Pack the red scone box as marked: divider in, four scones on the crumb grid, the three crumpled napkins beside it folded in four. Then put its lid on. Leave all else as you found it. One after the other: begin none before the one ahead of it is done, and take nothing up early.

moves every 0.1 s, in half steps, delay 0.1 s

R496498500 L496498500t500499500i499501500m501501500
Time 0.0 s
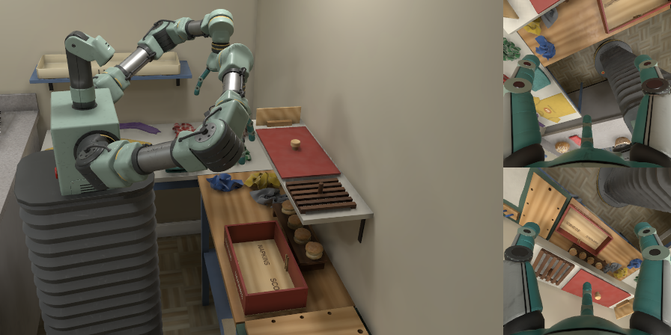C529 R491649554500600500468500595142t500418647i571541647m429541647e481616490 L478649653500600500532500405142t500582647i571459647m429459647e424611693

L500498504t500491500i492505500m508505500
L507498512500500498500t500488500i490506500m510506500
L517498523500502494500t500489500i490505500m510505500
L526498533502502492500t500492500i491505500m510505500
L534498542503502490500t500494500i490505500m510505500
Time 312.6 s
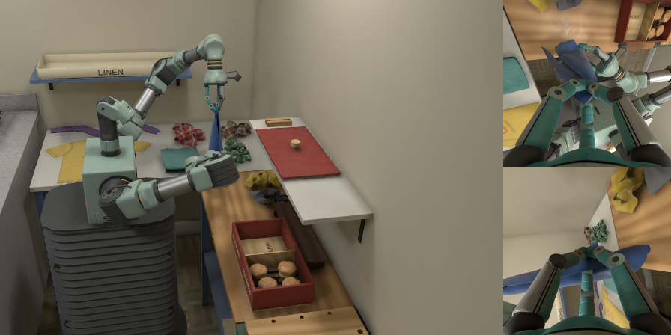C529 R481733695540527588443582501000t500495648i506503648m492506649e482686585 L473684707507594466566470431000t500503648i506495648m492496649e414665753

hold
hold
hold
hold
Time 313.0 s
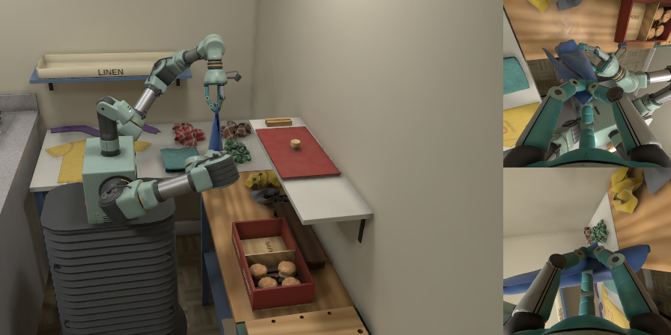C529 R481733695540527588443582501000t500495648i506503648m492506649e482686585 L473684707507594466566470431000t500503648i506495648m492496649e414665753

hold
hold
hold
hold
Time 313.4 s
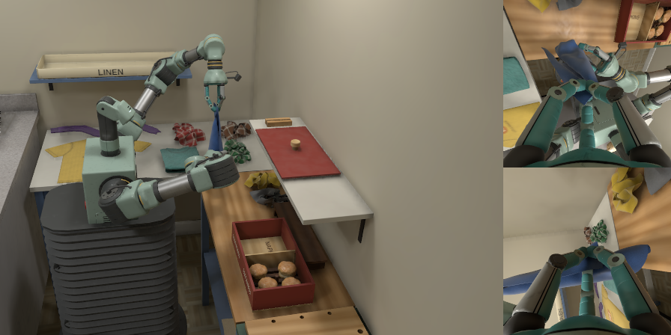C529 R481733695540527588443582501000t500495648i506503648m492506649e482686585 L473684707507594466566470431000t500503647i506495648m492496649e414665753

hold
hold
hold
hold
hold
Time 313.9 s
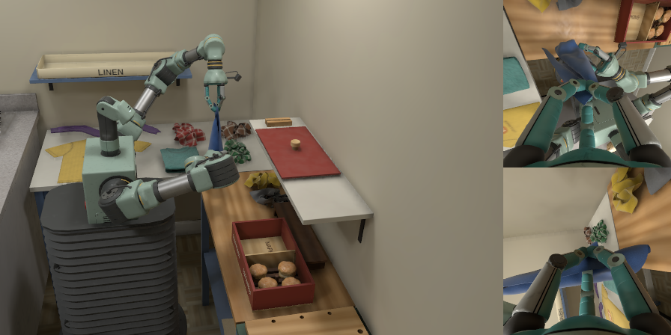C529 R481733695540527588443582501000t500495648i506503648m492506649e482686585 L473684707507594466566470431000t500503647i506495648m492496649e414665753

hold
hold
hold
R498494496496496500500 L496502502
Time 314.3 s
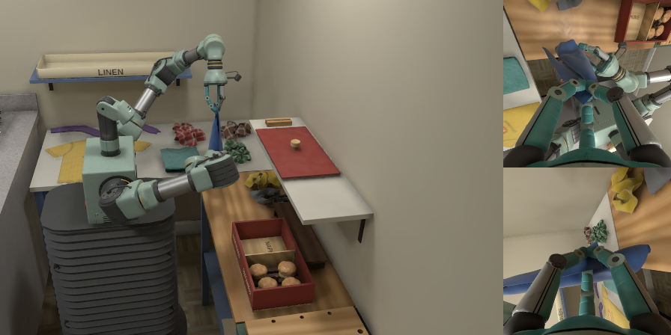C529 R481733695540527588443582501000t500495648i506503648m492506649e482686585 L473684707507594466566470431000t500503647i506495648m492496649e414665753

R496492494492492500500 L494506508
R496488492484488499500 L491512517
R493488490480486497500 L489516525498500500500
R493484490474482495500 L488522529
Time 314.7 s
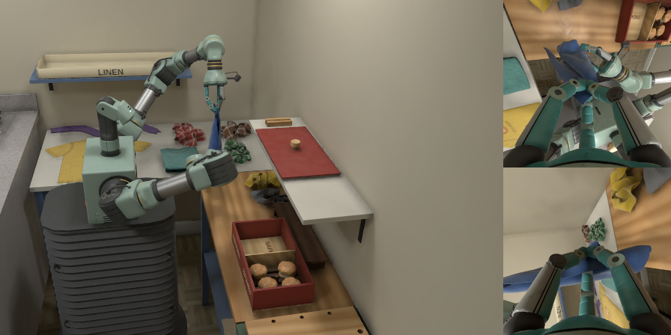C529 R480732694537531588442582495000t500495648i506503648m492506649e480683583 L473685708507594466566470431000t500503647i506495648m492496649e414665755

R491482488470480496500 L486526533498500498500
R491480488468478498500 L486528533498500498500
R491480486468478498500 L486530533
R493480486468476498500 L488532531498500500500
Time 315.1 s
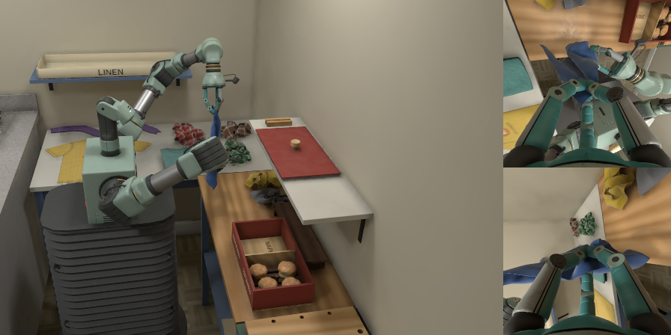C529 R479730692526547584447580472000t500495648i506503648m492506649e468664583 L470690715508593465566468431000t500503647i506495648m492496649e410671761

R493480486468478496500 L488534529498500500500
R493478486468480498500 L490536527498500498500
R493478486466482498500 L489536525498500496500
R493478486464484498500 L487536523
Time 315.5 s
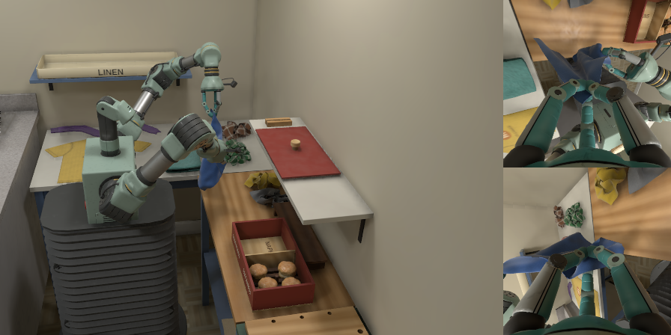C529 R478728690518560578452575454000t500495648i506503648m492506649e457652587 L469696720508593464566468432000t500503647i506495648m492496649e408675765

R493478486464486496500 L489538521500498496500
R493478486464488496500e406458579 L489540519500498496500
R493478486462490498500e424472572 L491540517500498494500
R493480486462490498500e442484565 L491540517500500494500
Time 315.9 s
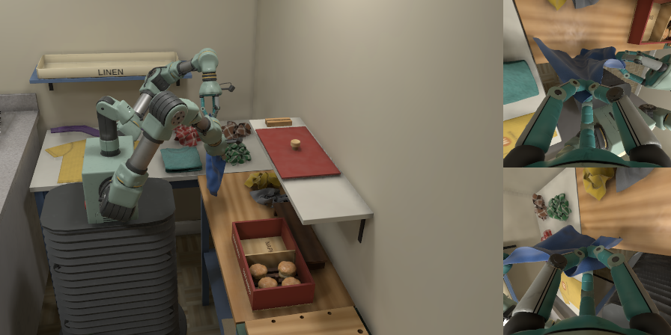C529 R477724688512577563459562433000t500495648i506503648m493506649e435640603 L467704724511592463565465433000t500503647i506495648m492496649e403682772

R493480486462488498500e457494557 L491540517500500494500
R495480486462488498500e469500550 L491542515500500494500
R495478486464488498500e480504543 L493542512498498494500
R495478486466490498500e490506537 L493540510
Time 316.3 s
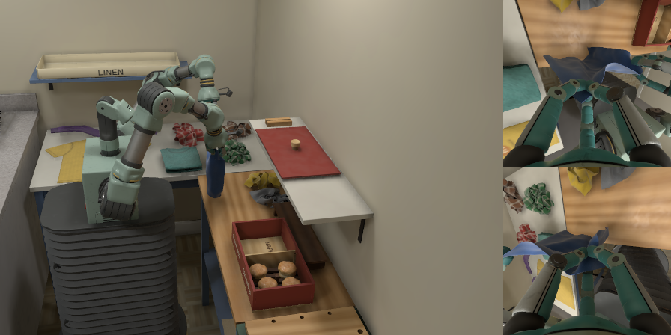C529 R476721686509589545465545418000t500495648i507503648m493506649e428639611 L466711728514592463564463433000t500503647i506495648m492496649e399688776

R495480488470492498500e500508528 L494534508500500496500
R495486490476492497500e507508522 L494528504500500496500
R498490492482494499500e509508516 L496520502
R498494494e509506512
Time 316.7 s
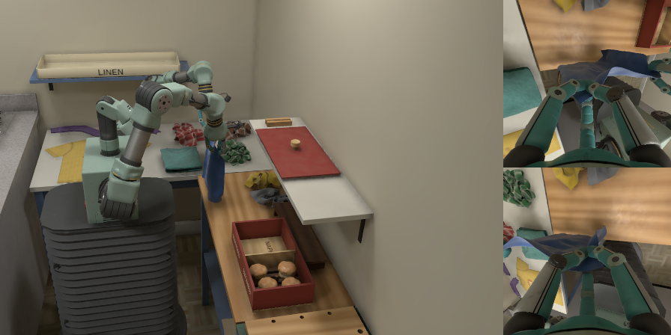C529 R476719684508595531469532410000t500495648i507503648m493505649e427640614 L466717729516591462563461433000t500503647i506495648m492495649e397691778

Re506506508
hold
hold
hold
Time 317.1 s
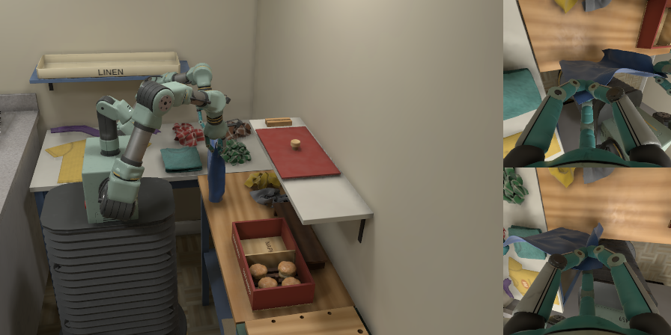C529 R476719683508596526470528409000t500495648i507503648m493505649e428640615 L465719730517591462563460434000t500503647i506495648m492495649e397693778

hold
hold
hold
L500496496
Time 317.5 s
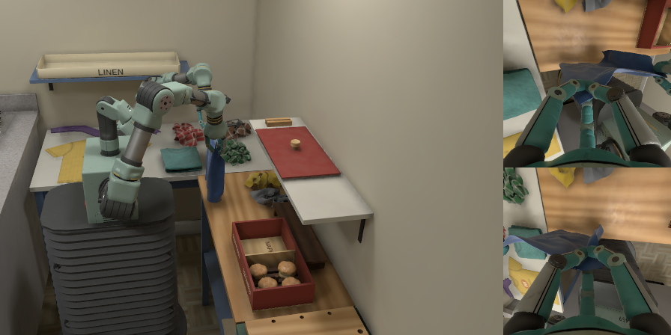C529 R476719683508596527470528409000t500495648i507503648m493505649e428640615 L465719730517591462563460434000t500503647i506495648m492495649e397693778

hold
hold
hold
hold
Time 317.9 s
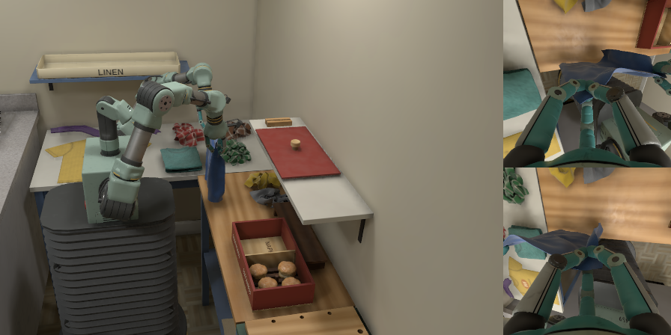C529 R476719683508596527470528409000t500495648i507503648m493505649e428640615 L466718729517591462563460434000t500503647i506495648m492495649e397693778

hold
hold
hold
hold
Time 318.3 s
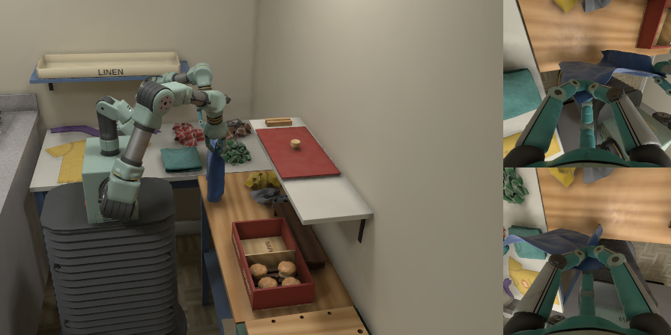C529 R476719683508596527470528409000t500495648i507503648m493505649e428640615 L466718729517591462563460434000t500503647i506495648m492495649e397693778

hold
hold
hold
hold
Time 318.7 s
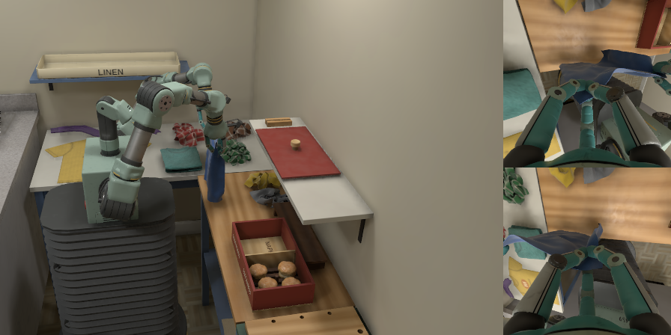C529 R476719683508596527470528409000t500495648i507503648m493505649e428640615 L466718729517591462563460434000t500503647i506495648m492495649e397693778

hold
hold
hold
hold
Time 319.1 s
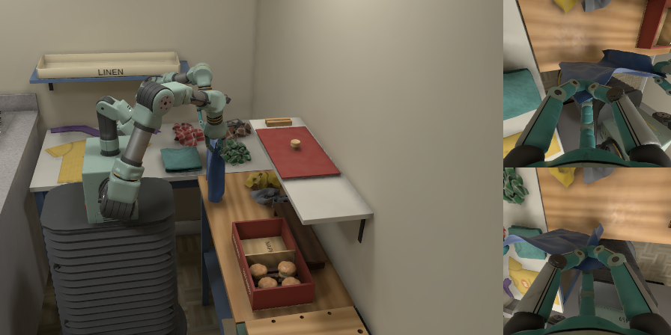C529 R476719683508596527470528409000t500495648i507503648m493505649e428640615 L466718729517591462563460434000t500503647i506495648m492495649e397693778

hold
hold
hold
hold
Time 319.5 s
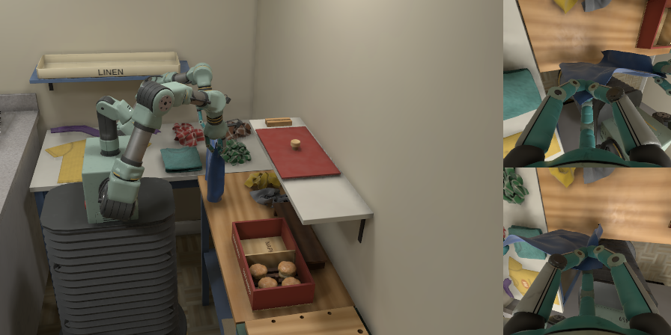C529 R476719683508596527470528409000t500495648i507503648m493505649e428640615 L466718729517591462563460434000t500503647i506495648m492495649e397693778

hold
hold
hold
hold
